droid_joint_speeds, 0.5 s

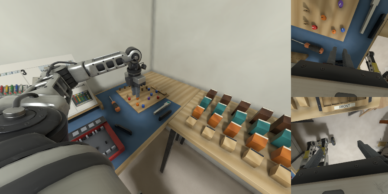R joints 34 101 -12 119 -71 105 -153, 294 -406 248, 0 0 -100, 0 -100 0, 110. L joints 70 72 -61 102 -94 101 23, 414 385 138, -1 0 -100, -9 -100 0, 20. Torso joints 391. Base. Head 40 37. Camera 107 56 458, 61 51 -61, 64 -77 0

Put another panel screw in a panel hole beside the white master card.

[0.00, 0.00, 0.00, 0.00, 0.00, 0.00, 0.00, 0.00, 0.00, 0.00, 0.00, 0.00, 0.00, 0.00, 0.00, 0.82, 0.000, 0.188, -0.010, -0.187, 0.00, 0.00]
